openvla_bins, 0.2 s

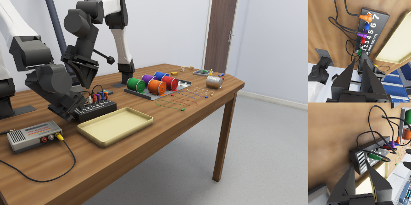R -271 33 674, 39 58 72, 53 -78 34, 34. L -241 -63 696, -29 95 7, 74 27 -61, 24. Camera 314, 3 -93 -36

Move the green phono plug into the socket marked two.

128 128 128 128 128 128 105 125 142 128 123 126 130 80
